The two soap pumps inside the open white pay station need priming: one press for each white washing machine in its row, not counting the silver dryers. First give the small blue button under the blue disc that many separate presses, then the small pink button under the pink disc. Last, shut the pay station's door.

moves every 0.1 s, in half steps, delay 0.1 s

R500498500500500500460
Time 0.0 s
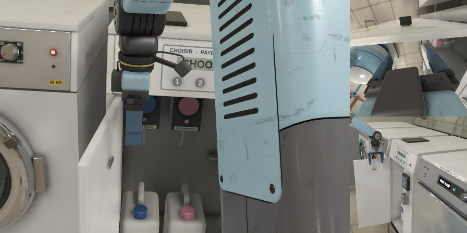C523 R488579413500600500494500600094e515463321

R510500503506502501460
R522504506514508499460
R534510513522514499460
R537516517527516500460
R540518521531516502460
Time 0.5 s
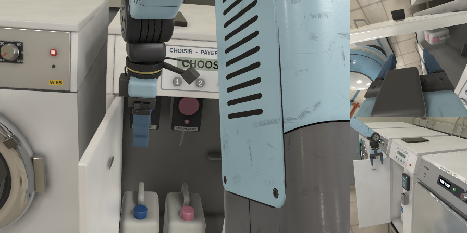C523 R493581415500599511501489599069e516462318

R535518521531518505460
R530524525530518508460
R525526528529518509460
R521528532528516512462
R514532537528516514500
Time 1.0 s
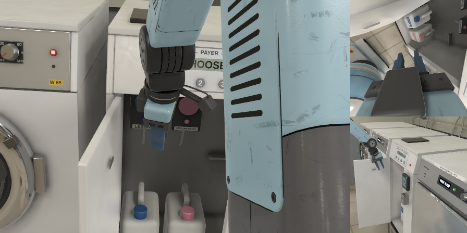C523 R501588421499592538518463591024e516461316

R508536541529516516500
R502536548528514519500
R501532546525510517500
R501526539522508514500
R496516525514506509500
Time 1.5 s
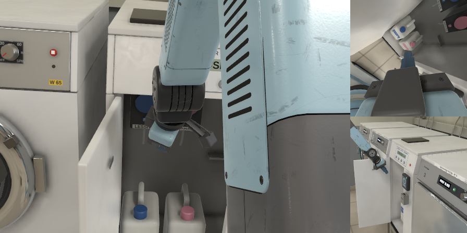C523 R503597433492580560535446577000e517465325

R501506512
R501500504503500500500
hold
hold
hold
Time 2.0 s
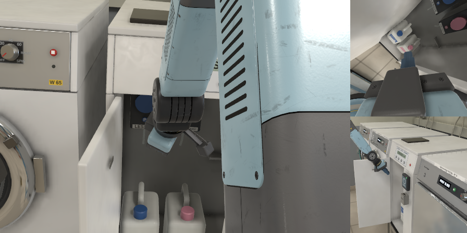C523 R502599435491576564538444573000e518467329

hold
hold
hold
R503496500
R503494500
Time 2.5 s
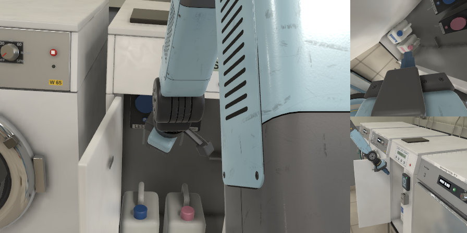C523 R502599435491576564538444573000e518467329

hold
hold
R500500503501500502500
R497512520506504508500
R496524540511508515500
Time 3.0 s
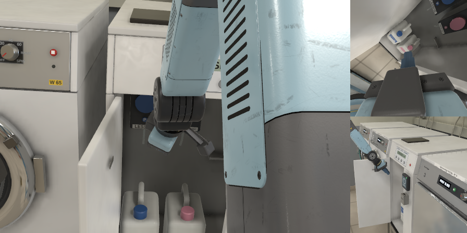C523 R502599436490576565539443572000e518467329

R496534560514512522500
R493534569517512527500
R491534576517510530500
R487530578517510530500
R487526581516508533500
